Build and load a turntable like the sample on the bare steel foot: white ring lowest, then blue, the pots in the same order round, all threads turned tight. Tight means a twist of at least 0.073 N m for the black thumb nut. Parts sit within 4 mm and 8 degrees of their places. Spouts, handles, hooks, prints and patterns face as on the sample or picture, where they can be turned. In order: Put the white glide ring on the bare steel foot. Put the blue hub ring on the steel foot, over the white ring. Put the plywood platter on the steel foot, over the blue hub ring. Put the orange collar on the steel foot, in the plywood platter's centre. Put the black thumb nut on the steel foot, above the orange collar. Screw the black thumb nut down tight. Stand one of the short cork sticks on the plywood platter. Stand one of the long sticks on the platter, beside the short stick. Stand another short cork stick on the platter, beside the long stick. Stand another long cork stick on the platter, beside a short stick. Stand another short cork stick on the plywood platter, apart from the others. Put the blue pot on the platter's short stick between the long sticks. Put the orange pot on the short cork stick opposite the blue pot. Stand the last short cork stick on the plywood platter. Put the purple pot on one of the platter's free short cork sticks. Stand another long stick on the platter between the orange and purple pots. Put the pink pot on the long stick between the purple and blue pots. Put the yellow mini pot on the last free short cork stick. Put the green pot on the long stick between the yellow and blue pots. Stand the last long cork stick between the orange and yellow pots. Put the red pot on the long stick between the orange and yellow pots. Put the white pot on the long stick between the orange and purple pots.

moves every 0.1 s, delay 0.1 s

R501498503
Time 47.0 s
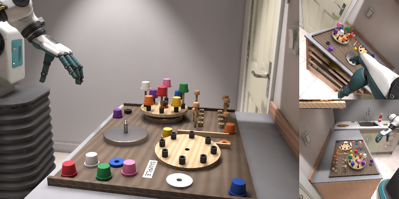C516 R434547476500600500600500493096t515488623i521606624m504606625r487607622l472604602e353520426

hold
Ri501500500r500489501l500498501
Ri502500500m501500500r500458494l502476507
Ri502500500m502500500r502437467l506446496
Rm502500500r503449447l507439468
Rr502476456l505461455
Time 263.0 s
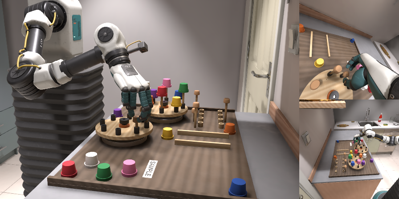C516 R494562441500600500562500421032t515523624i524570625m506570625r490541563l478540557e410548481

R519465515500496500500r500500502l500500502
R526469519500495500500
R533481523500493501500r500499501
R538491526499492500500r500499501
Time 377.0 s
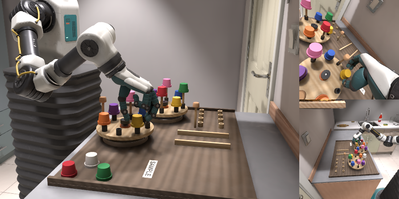C516 R494565440500600500599500514040t515519624i523574625m506574626r490541562l479539556e413550477

R497489492500502500500r500500502
R492487482500505500500
R487489472500507500500r500500502
R483496461499509500500r500499502l500500501
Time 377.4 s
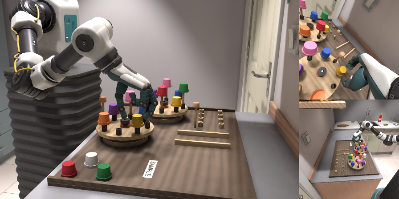C516 R491561432500600500600500508040t515519624i523574625m506574626r490541564l479539559e411546473

R481505456499511500500
R480511454500512500500
R480514453500512500500
R481515456499511500500
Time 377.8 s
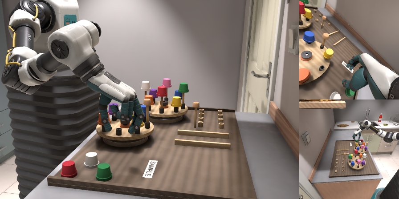C516 R482566411500600501600500490040t515519624i523574625m506574626r490541566l478539560e408540469

R483514463499509500500
R488510474499507500500
R493506485499504500500
R496502494499502500500
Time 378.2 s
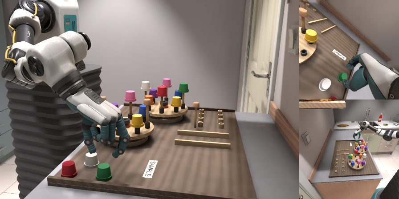C516 R477571398500600501598500480040t515519624i523574625m506574626r490541566l478539560e411536467

R498499500
hold
hold
hold
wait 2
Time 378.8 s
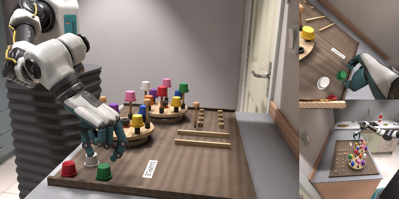C516 R476572398500600500598500479040t515519624i523574625m506574626r490541566l478539560e410536467

R500504502
R500511502
R499513502
R499512502
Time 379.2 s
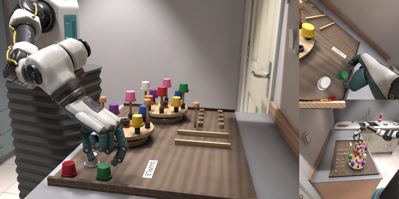C516 R477576398500600500598500479040t515519624i523574625m506574626r490541566l478539560e411537468

R499509502
R499507502t500505500i500495500m500494500
R499504502
Rt500505500m500494500
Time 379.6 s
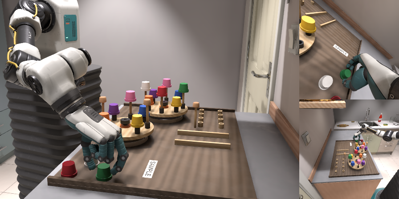C516 R477580398500600500598500479032t515522624i523570625m506569626r490541566l478539560e411538468

R499499502t500504500i500495500m500494500
Rt500504500m500494500
Rt500504500i500495500m500494500
Rt499500500i500495500m500500499
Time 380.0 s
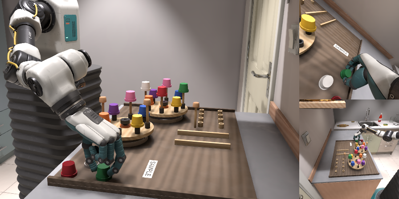C516 R477580398500600500598500479025t516525625i523566625m506564626r490541566l478539560e411538468

Rt500502499i500499500m500498499
Rt500508498i500499499m500496498r500500499l501501499
Rt501509498r500500497l501500497
Rt501507499
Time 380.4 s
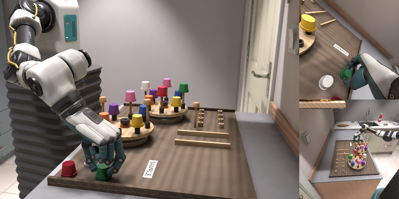C516 R477580398500600500598500479024t515526624i524565625m506564625r490541565l479539559e411538468

R500497503i500498500r500500497l500500497
R501493504t500506499r500500497
R502487507l500501498
R505478515499499500500i499497499r499501498l500501498
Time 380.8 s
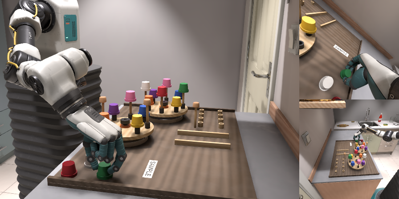C516 R477578399500600500598500479024t516526624i524566626m506564625r491540561l479539556e410539468

R508472524500498500500
R512468532500497500500r500501498
R515467537500496500500t500507498l500501499
R517469540500496500500t500508498i500497499
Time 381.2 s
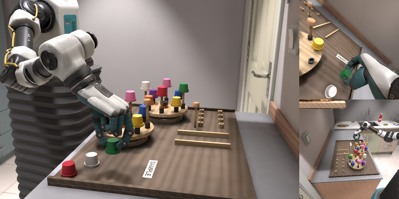C516 R483566411500600499599500484024t516526624i523565625m506564625r490542559l478540554e408542470

R517470541501496500500r500501499l500501499
R518472543501496500500
R518473543500496500500
R518475543500496500500
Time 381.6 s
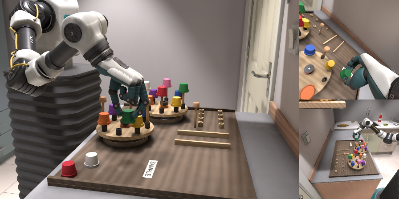C516 R491554429500600499599500489023t516526624i524565625m506564625r490542558l478541553e413545473

R518477543501496500500
R517482541501496500500
R515485537500496500500
R511490527500497500500
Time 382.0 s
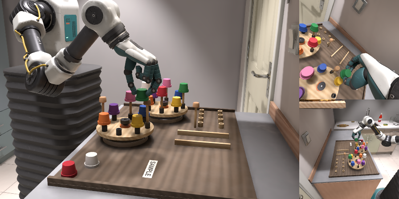C516 R499547446500600499600500495023t516526624i524565625m506564625r490542558l478541553e423548480

R507494518
R503497509
hold
hold
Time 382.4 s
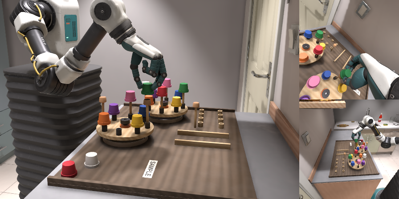C516 R501545451500600500600500496023t516526624i524565625m506564625r490542558l478541553e427549483

hold
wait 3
R499502502
R499506502
R499510501
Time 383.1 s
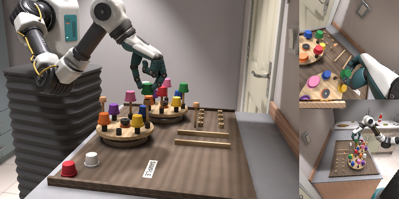C516 R500547451500600500600500496023t516526624i524565625m506564625r490542558l478541553e426550483

R499512501
R499513501
R500511502
R500509502
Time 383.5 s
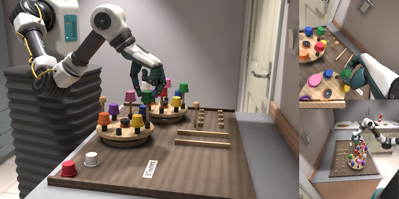C516 R500552450500600500600500496023t516526624i524565625m506564625r490542558l478541553e423552484

R499505502
R499502501
R499501501t499506499m500497499r500500499l500500499
Rt500502500i500499500m500499500l500500499
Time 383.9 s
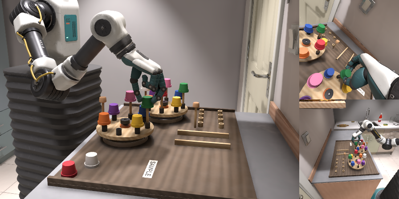C516 R500555451500600500600500496023t516526624i524565625m506564625r490542558l478541553e422553485

R500497501t500499500i500501500m500501500r500500501l500500501
Rt500497500i500504500m500503500r500500501l500500501
Rt500495500i500506500m500505500
Rt500493500i500507500m500510500r500500502l500500502
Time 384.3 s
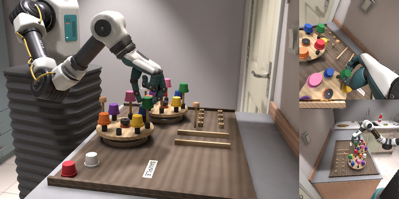C516 R501555450500600500600500496028t516524624i524568625m506566626r490542558l478541553e423553485

R499498502t500497500m500508500
Rr500497504l501498503
Rm500501500r500498504l501498503
R501493502r500499504l500499502
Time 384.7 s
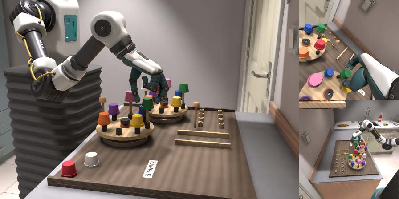C516 R500555451500600500600500496040t515520624i524574625m506575626r490540562l478540556e423553485

R503486503t500504500i500496500m500496500r500500504l501499503
R510479507t500505499i500498500m500497499r500500502
R517477513t499503500i500497500m500497500
R527483521t500503499i500499500m500498499
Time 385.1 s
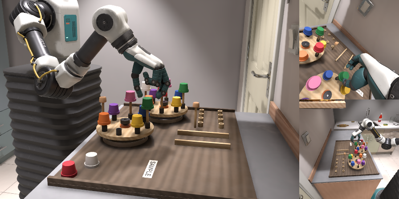C516 R504549452500600500600500496033t516523624i524571625m506571625r490540566l479539559e431550487

R534490526t500498500i500501500m500501500
R538498528t500503500i500498500m500498500
R540504529500499500500t500498500i500501500m500501500
R540508529t500503500i500498500m500498500
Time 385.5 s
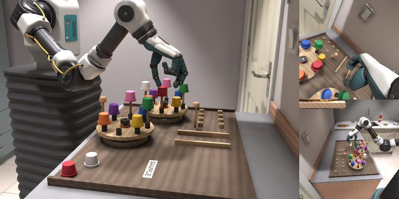C516 R519547463500600500600500496031t515524624i524570625m506570625r490540566l479539559e446546500

R538510528t500499500i500500501m500500501
R533513525i500499500m500500501
R527515521i500501500
R517514514
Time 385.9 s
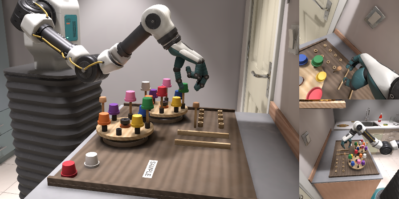C516 R535553474500600500600501497031t515524624i524570626m506570626r490540566l479539559e454543511

R508510507m500500499
R502505503
Ri500499500
hold
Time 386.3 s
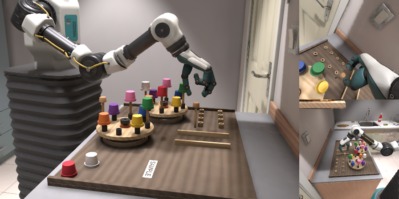C516 R539557476500600500600500497032t515524624i524571625m506570625r490540566l479539559e455543513

hold
R500498502
hold
hold
hold
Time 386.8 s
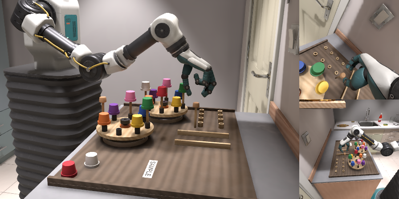C516 R539557476500600500600500497031t515524624i524570625m506570625r490540566l479539559e455543513

R499504501
R499511501
R499514501
R499513501
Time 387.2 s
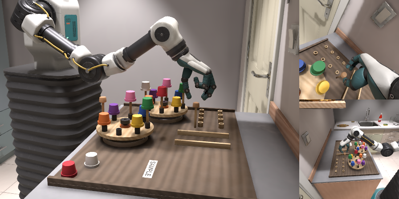C516 R539561476500600500600500497031t515524624i524570625m506570625r490540566l479539559e454545513

R499511501
R499507501t500504500i500495500m500496500
R500503501
R500501502i500495500m500496500
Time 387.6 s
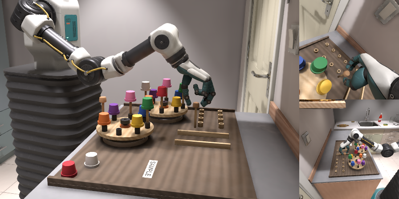C516 R539565476500600500600500497025t515527624i524566625m506567625r490540566l479539559e453547514

R499500502t500503500i500495500m500496500
Rt500503500i500495500m500496500
Ri500494500m500496500
Rt500503500i500494500m500495500
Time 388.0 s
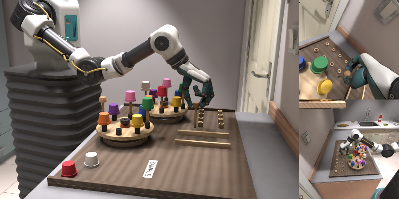C516 R539566476500600500600500497017t515530624i524560626m506563625r490540566l479539559e452547514

Rt500503500i500494499m500495500
Rt500499500i500499499m500495500
Rm500495500
Rt500504499i499497499m500500499
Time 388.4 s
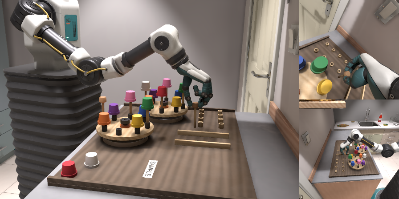C516 R539566476500600500600500497015t515528624i524558625m506558626r490540566l479539559e453547514

Rt501510498i499495499m500499499r500500498l500501499
Rm500500499r500500497l500500497
R499498501t501509498i499495499m500497499
R498493499r500500497l501500497
